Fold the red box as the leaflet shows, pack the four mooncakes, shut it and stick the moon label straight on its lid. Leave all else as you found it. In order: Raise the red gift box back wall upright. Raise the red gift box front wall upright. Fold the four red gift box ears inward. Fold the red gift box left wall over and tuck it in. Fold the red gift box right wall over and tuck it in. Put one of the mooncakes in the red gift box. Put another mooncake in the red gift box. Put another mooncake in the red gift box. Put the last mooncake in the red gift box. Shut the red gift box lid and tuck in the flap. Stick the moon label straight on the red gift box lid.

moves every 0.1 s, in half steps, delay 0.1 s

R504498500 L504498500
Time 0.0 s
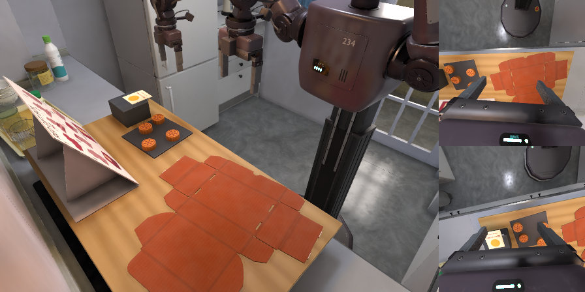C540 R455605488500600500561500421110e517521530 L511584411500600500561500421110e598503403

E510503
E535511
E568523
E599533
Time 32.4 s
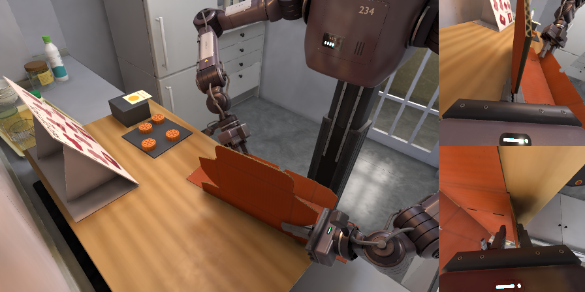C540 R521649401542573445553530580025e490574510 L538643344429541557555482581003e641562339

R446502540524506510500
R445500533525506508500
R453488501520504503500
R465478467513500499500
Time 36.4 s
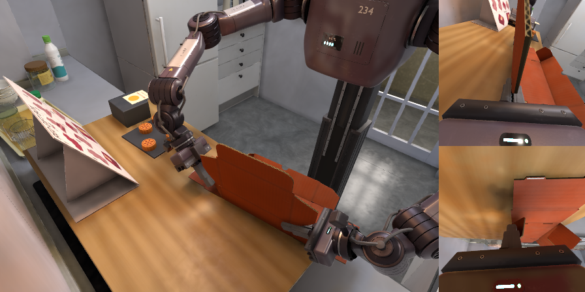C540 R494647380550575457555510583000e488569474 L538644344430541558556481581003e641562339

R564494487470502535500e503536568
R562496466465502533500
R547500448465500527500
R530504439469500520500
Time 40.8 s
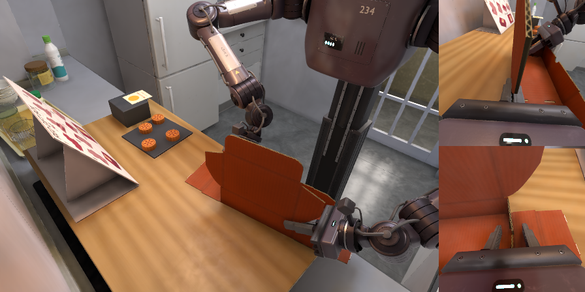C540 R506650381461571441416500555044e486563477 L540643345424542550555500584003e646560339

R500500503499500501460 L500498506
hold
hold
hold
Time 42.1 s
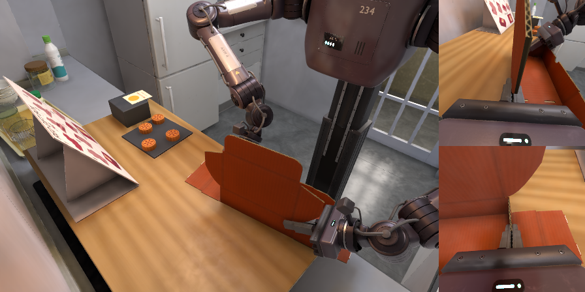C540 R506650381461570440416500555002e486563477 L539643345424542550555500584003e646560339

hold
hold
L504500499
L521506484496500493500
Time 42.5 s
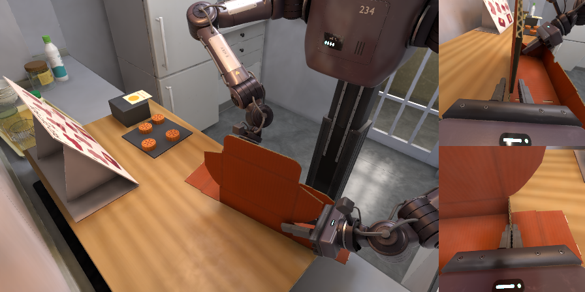C540 R506650381461570440417500555002e486563476 L540643345425542551556500583027e646560339

L541512470490500484500e517492500
R500500503 L549514462487500482500
L555516465487498482500e523486503
L549508499484498482500e533486504
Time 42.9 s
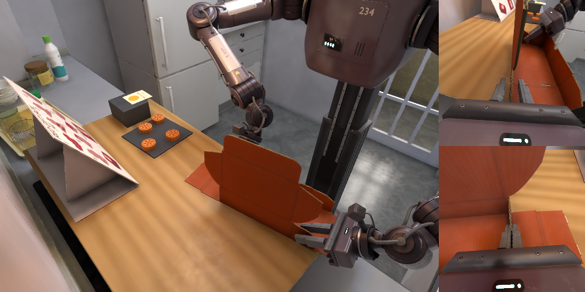C540 R506650381461570440417500555002e486563477 L550647337430555546555500584027e652557339

L542504540482500484500e541486507
L523502559473500487500
L504504564467498490500
L483502562465498496500e504504501
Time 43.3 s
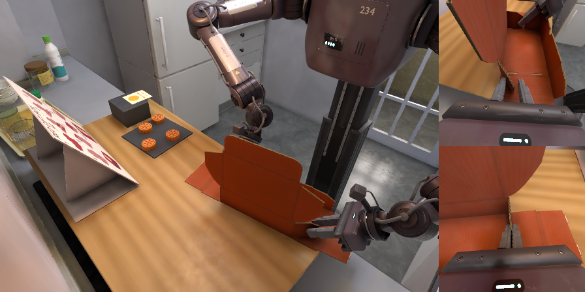C540 R506650381461570440416500554002e486563477 L555648347436570533554510583027e660554341

L466502554465498501500e489512497
L449504537466498508500
L436502518472500514500
L435502500477500514500
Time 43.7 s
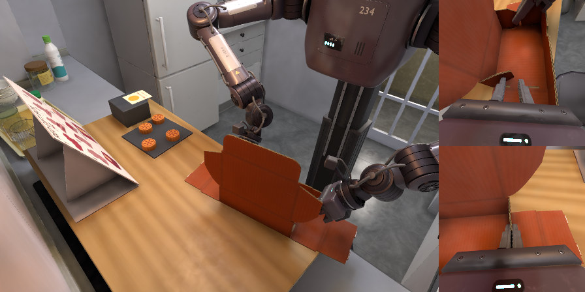C540 R506650381461570440417500555002e486563477 L545649355432572514552534578027e655556340

L445500487483500511500
L469498489
hold
L500498500
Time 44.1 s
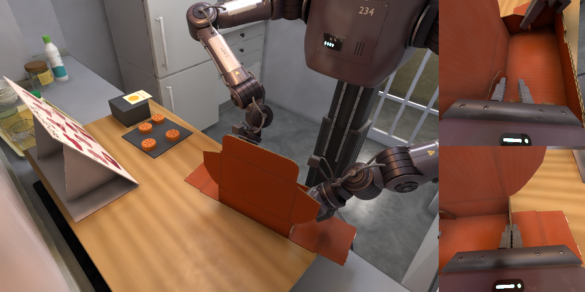C540 R506650381460570441417500556002e486563476 L537649353429570509551542576026e650558339

hold
hold
L518492510504500499474
L538482518508500494500
L542470517513500490500
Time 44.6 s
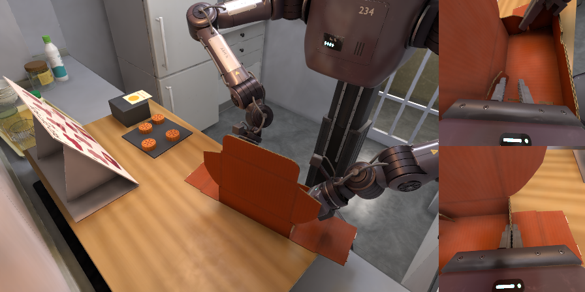C540 R506650381460570441417500556002e486563476 L540648354430570511551539577027e651558339

L541460513516498487500
L561448516511496480500
L586440521504496473500
L602452537500496477500
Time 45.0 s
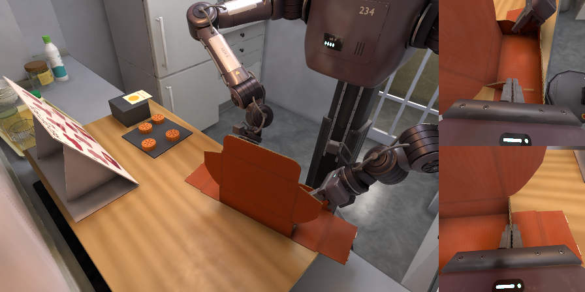C540 R506650381461570440417500555002e486563477 L552638358438577516553526581000e661553342

L602474551499498484500
L589502558500500492500
L568528557
L531556540
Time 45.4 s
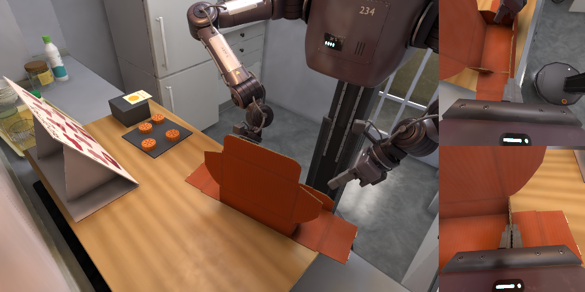C540 R506650381461570440417500555002e486563477 L573635368446583515554521581000e679551350

L497568514501500499500
L480550480
L475524452503500497500
L466506446508500494500
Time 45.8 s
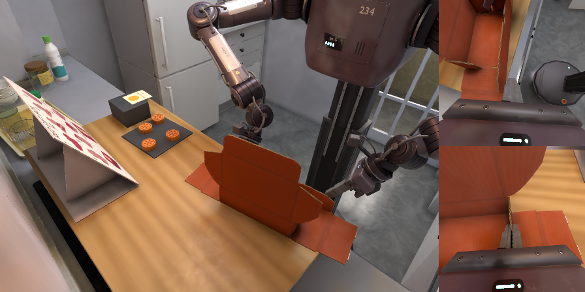C540 R506650381461570440417500555002e486563476 L571647366447583516554519582000e674554347

L452498455511500492500
L439496473511500492500
L431496496513500490500
L434496524514498492500
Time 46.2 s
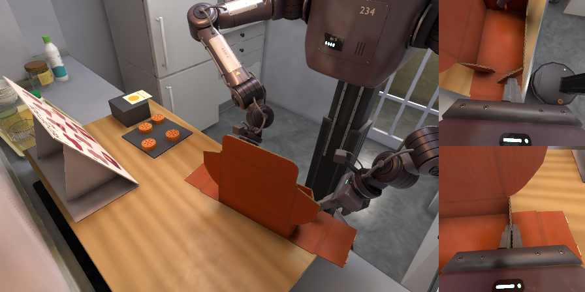C540 R506650381459570441418500557002e487564476 L561647359452584523555509583000e664553342

L442496547514498492500e421502483
L466498562511500492500e439500490
L486500562510500493500e458502494
L497500542e482504499
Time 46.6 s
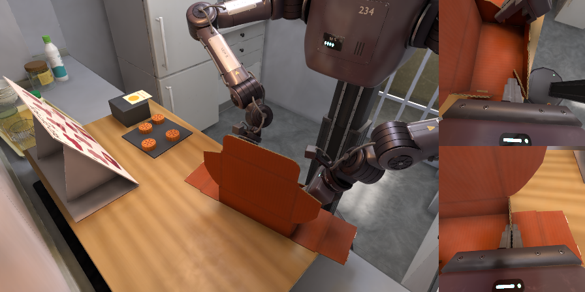C540 R506650381461570440417500555002e486563477 L550647371458585532555496583000e646554338

hold
hold
hold
L504496479497500503500
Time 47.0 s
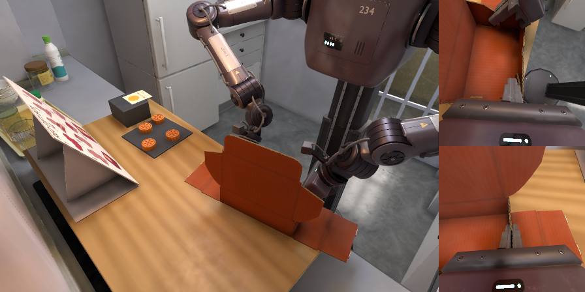C540 R506650381461570440416500554002e486563477 L550647372458585533555495583000e646554338

L506490458493500504500
L508472460492500506500
L514456475490500507500
L517444483
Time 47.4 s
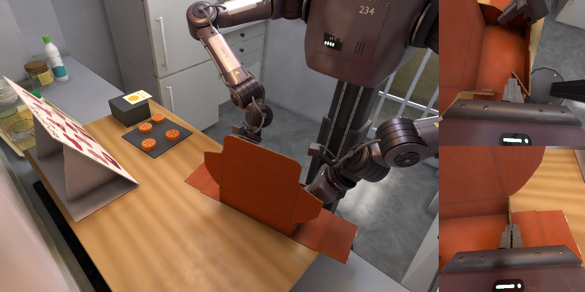C540 R506650381461570440417500555002e486563477 L552642364454585528555502583000e652552339

L518444490
L511464494
hold
hold
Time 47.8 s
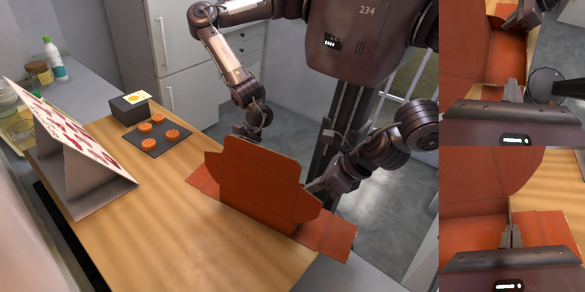C540 R506650381461570440417500555002e486563476 L555634362454585527555503584000e657549340

hold
hold
hold
L501498504
L500498506
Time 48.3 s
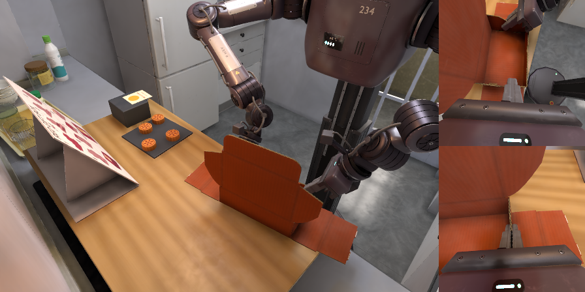C540 R506650381461570440417500555002e486563477 L554634362454585527555503583000e657549340

hold
hold
hold
L520504483513474499540
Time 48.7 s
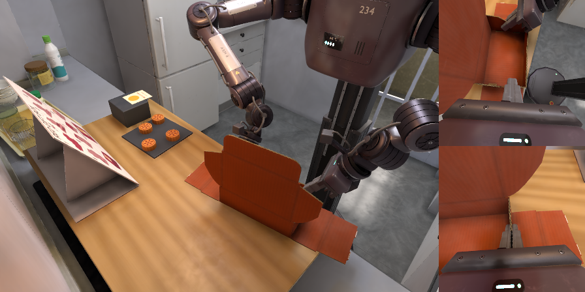C540 R506650381461570440417500555002e486563477 L554634363454585527555503583000e657549340

L541508465527448496540
L551510458531438494540
L548510458531438494540
L547512459533440496540
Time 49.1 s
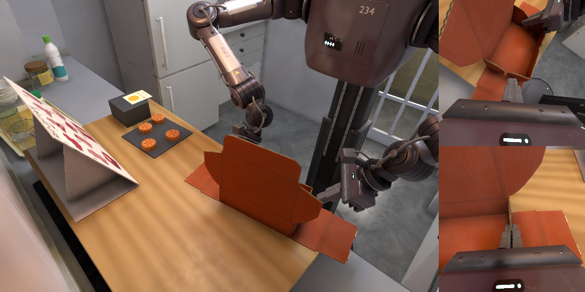C540 R506650381461570440417500555002e486563477 L563636355447581524520484597005e668552344

L547512459533440496532
L548512458531438494500
L548512458531438494500
L547512459531438494500
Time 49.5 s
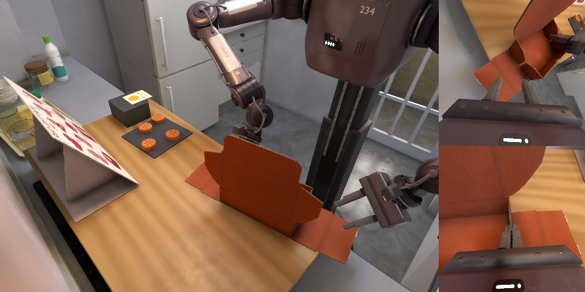C540 R506650381461570440417500555002e486563477 L573639345440578517474461588044e680553351

L547514456531438494500
L548526458530440496500
L545542460527446496500
L533564473518466496500
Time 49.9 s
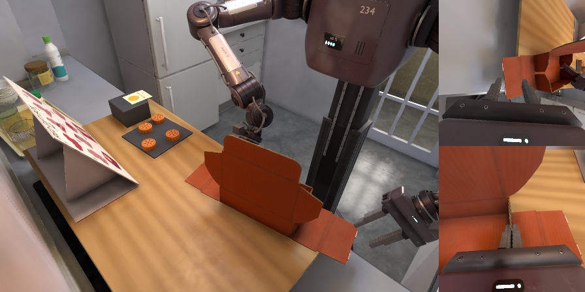C540 R506650381461570440417500555002e486563477 L585646334437578506435444552044e688553357

L517578486507486499500
L508584497
L500578503500498500500e455516466
L483552514
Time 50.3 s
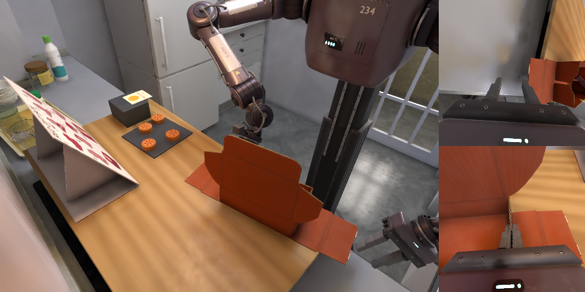C540 R506650381461570440417500555002e486563477 L587664332438578505432442545044e681556352

L469520523
L479506521
L492498508
L500498503
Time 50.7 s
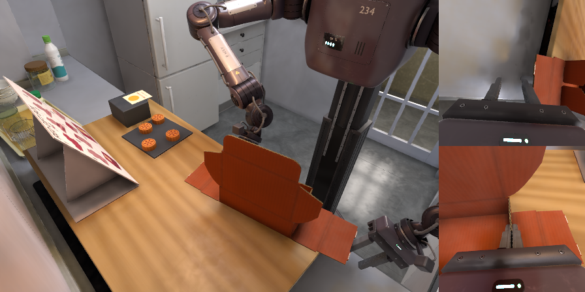C540 R506650381461570440417500555002e486563477 L583667335438578504432443545044e677558349

hold
L500494503
L496470507
L492442511
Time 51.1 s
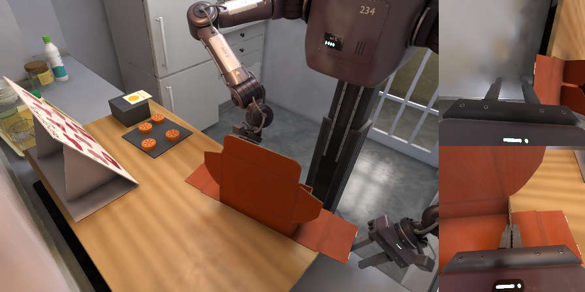C540 R506650381461570440417500555002e486563477 L583665335438578504431443545044e678557350

L484428516
L479424518
L472424523
L466430525
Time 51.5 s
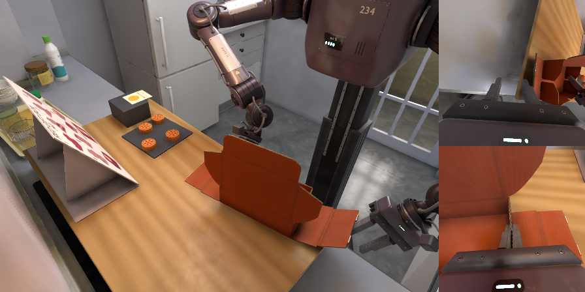C540 R506650381461570440417501555002e486563477 L579651338438578504431443545044e683555353

L459438530497500497500
L452444534496500496500
L445454538496500493500
L442464541494500492500
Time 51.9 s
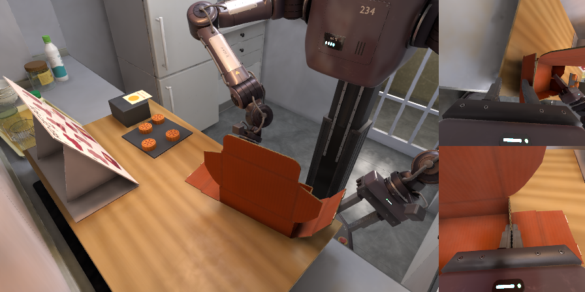C540 R506650381461570440417501555002e486563477 L570638344439580502430445546044e682553352

L442478541493500490500e426488458
L446490540493500490500
L452502534493500493500
L460514531494498497500
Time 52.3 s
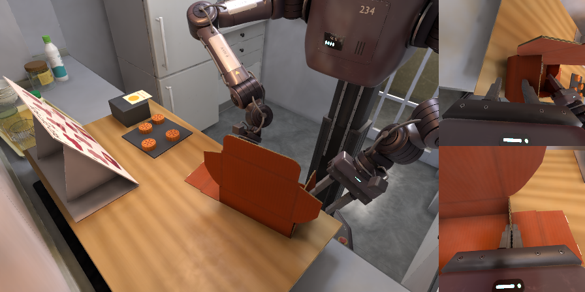C540 R506650381461570440417500555002e486563477 L556634353446584498426454549044e664551343

L469526525496498501500
L473532518494498503500
L473532504482490510500
L476528490466484514500
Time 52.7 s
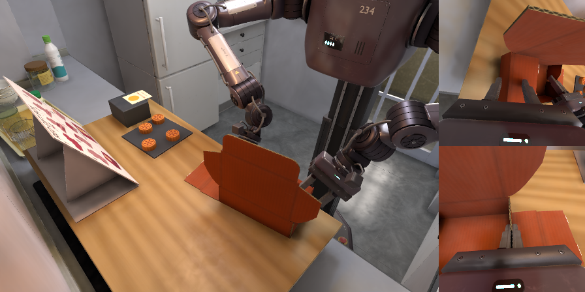C540 R506650381461570440417500555002e486563477 L549640356443582488425455549044e655555340

L479528482460484503500
L479534476463488486500e402512487
L477538475466496469500e374508493
L482534473466500458500e364516506
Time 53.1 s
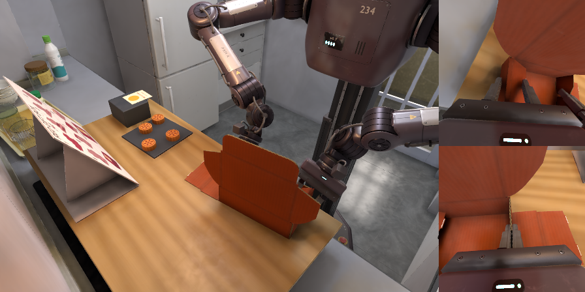C540 R506650381460570441417500556002e486563476 L545645353449578465420471553044e644558339

L493526479466498452500e360526521
L503516483466498452500e364526537
L507506493480498469500e417514527
L506500497492498489500
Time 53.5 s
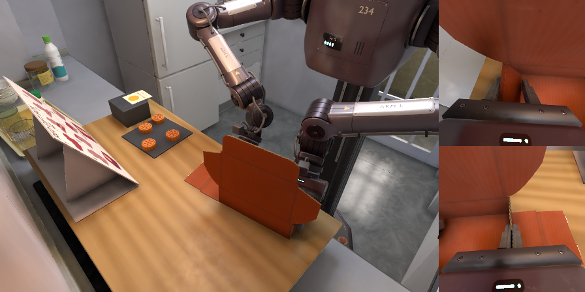C540 R505650381460570440417500556002e486563476 L543650348476580446417512555044e612562343

hold
hold
L508502497500500497460
L511504494499500496460
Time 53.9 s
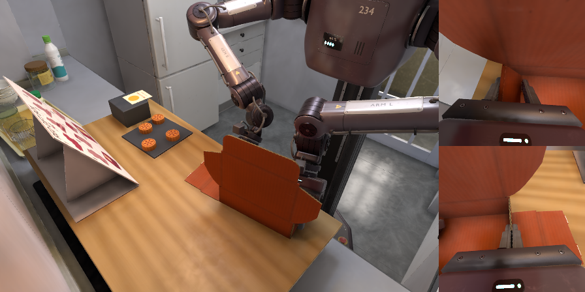C540 R506650381460570440417500555002e486563476 L544650348477580445417514554044e612562344

L513502493497500497460
L511502494499500499461
L504504501500502503500
L501504501501502504500
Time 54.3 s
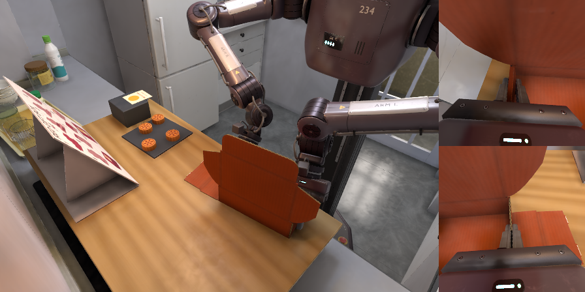C540 R505650382460570440417500555002e486563477 L546650347477580445417514554014e613562343

L503506497499498499500
L504506496496498496500
L504506496496498496500
L504506496494496494500
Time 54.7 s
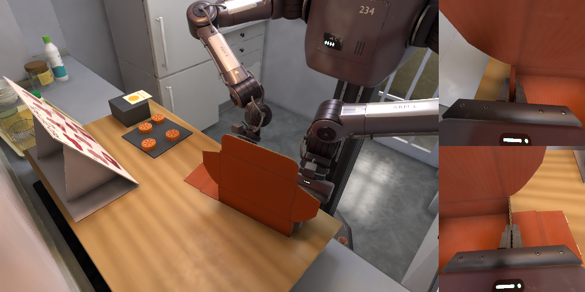C540 R505650382461570440417501555002e486563477 L546649347470581450417504556009e621561341

L507506496494496494500
L506504494496496496500
L504504496
L504504496494498494500
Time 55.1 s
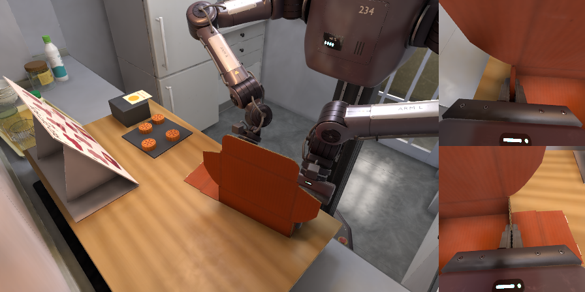C540 R506650381461570440417500555002e486563477 L546650347469581451417503556008e623561340

hold
hold
L506512497494498494508
L506520497
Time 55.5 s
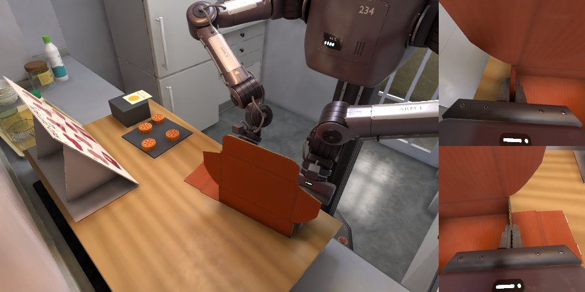C540 R506650381460570440417500555002e486563477 L546650347469581451417502556008e623561340

L507528499
L508536500
hold
L508532500496498496508
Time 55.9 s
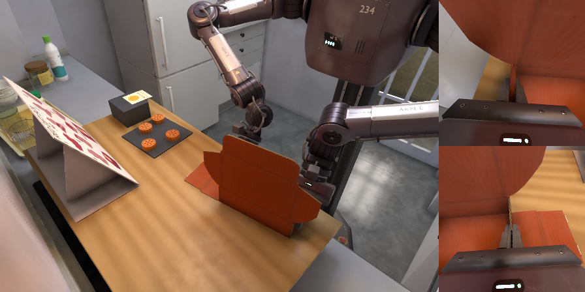C540 R506650381461570440417500555002e486563476 L546650347469581451417502556010e623561340

L508532500
hold
hold
L507526499492498497500
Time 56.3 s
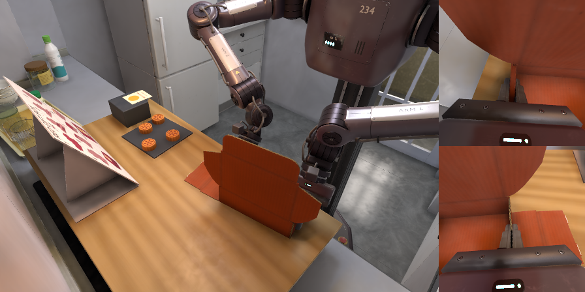C540 R506650382461570441417500555002e486563476 L546651347470582452417502556010e623561340

hold
hold
L506528500493498499522
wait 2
L503528500
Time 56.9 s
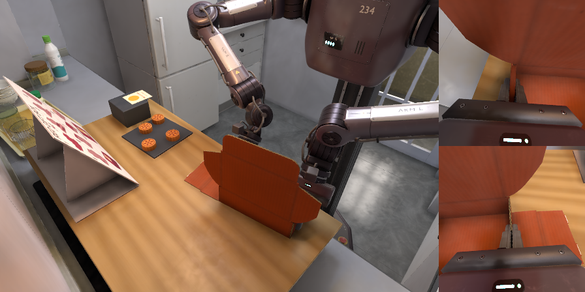C540 R506650382461570441417500555002e486563476 L546651347470583452417503556010e623561340

L501526501
hold
L500524500
L500524500
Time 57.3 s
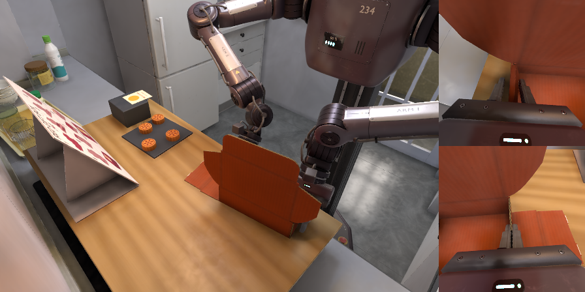C540 R506650382461570441417500555002e486563477 L546652347472584454417504556032e622561341

hold
L500524500
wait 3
R501500499499500501540
R501500499499500501540
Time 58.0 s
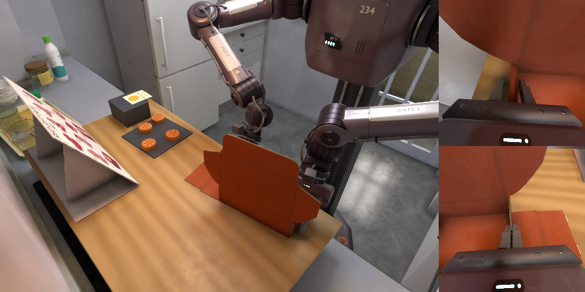C540 R506650382461571441417500556002e486563477 L546652348472584454418504557032e622561341

R503500497499500501540
R500500497499500501539
hold
R496500499499500501500
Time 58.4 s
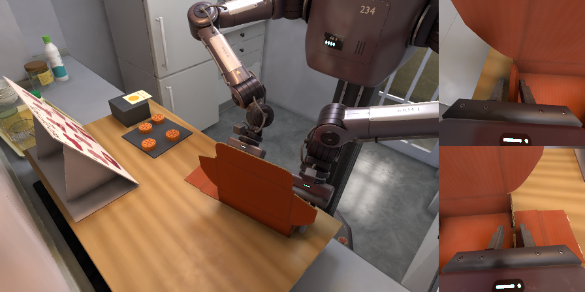C540 R506650382461570441417500555042e486563476 L546652348472584454418504557032e622561341

L500524500486496506500
hold
R499494504 L499518499489496506500
R503484511 L500508497489496508500
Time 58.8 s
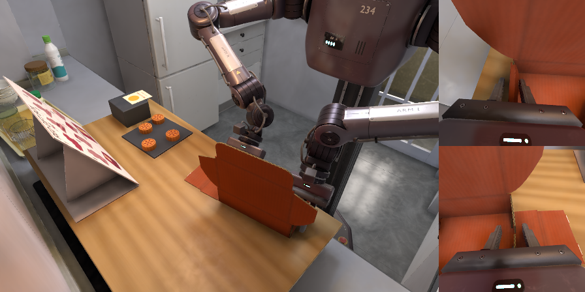C540 R506650382460570441417500555044e486563477 L546652348472584454418503557032e622561341

R506466514 L499498496490496510500
R506446514 L499490496492496511500
R492440520499500493500 L499486496
R472450531497498483500 L501492499494498506500
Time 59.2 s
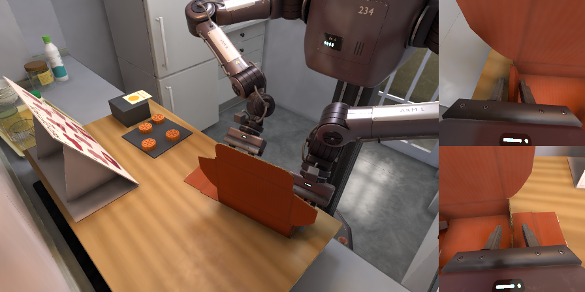C540 R506640385462571440417502555044e485560484 L546650347469582452417500555032e624561340

R451472541496498470500
R435492548494498460500
R435502548494496460500 L500498503
R446502540496496467500
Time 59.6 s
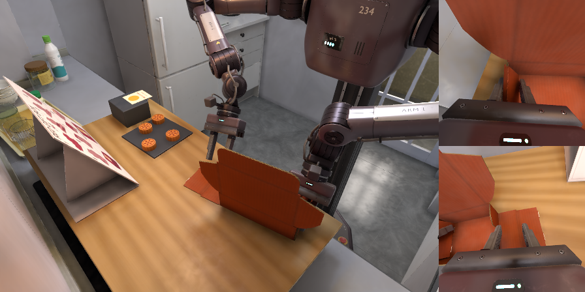C540 R493636395482576437419525553044e485555507 L546650347468581451416500555032e624561340

R466502525496498479500
R487500510499498490500
hold
hold
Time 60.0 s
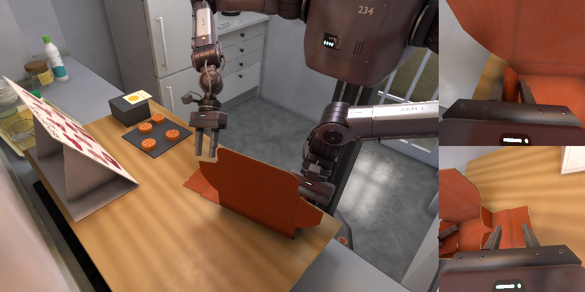C540 R488637398491576436421535551044e486555513 L546650347468581451416500555032e624561340

hold
hold
R503500500
R504502499 L504500499
hold
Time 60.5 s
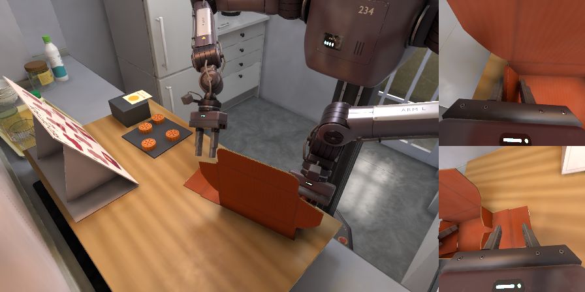C540 R488637398491576436421534551044e486555513 L546650347468581451416500555032e624561340

R504500501
hold
hold
L504504499494496492495
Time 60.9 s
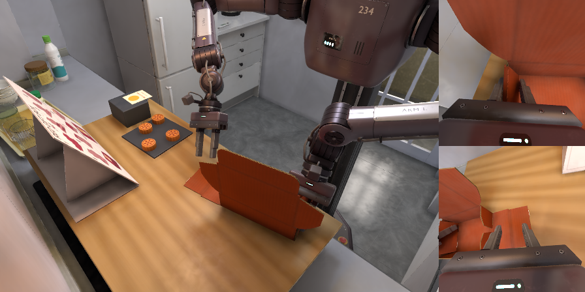C540 R488637398491576436421534551044e486555512 L546650346468581451416500555032e624561340

L507506496487490482500
L507506496489492483500
L508506497493496490500
L510504496494500494495
